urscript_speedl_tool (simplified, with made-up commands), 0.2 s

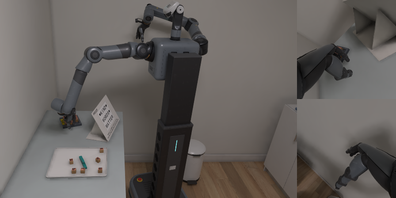R -30 409 1979, 0 100 0, -32 0 95, 96, tips 17 -13 122, 29 106 123, 6 107 125, -18 107 121. L -431 876 1390, 2 100 0, -10 0 -99, 16, tips 17 -24 123, 26 -69 125, 6 -44 74, -13 -40 67. Base. Camera 959, 4 42 91, 100 -8 0

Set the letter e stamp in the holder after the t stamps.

right: speedl(in_tool([0.000, 0.000, 0.000, 0.00, 0.00, 0.00]), a=5)
right: rq_move(0)
right: set_thumb([0.000, 0.000, 0.000])
right: set_index([0.000, 0.000, 0.000])
right: set_middle([0.000, 0.000, 0.000])
right: set_ring([0.000, 0.000, 0.000])
left: speedl(in_tool([0.109, 0.253, 0.001, 0.02, -0.02, -1.08]), a=5)
left: rq_move(211)
left: set_thumb([0.000, 0.000, 0.000])
left: set_index([0.000, 0.000, 0.000])
left: set_middle([0.000, 0.000, 0.000])
left: set_ring([0.000, 0.000, 0.000])
set_base([0.000, 0.000, 0.00])
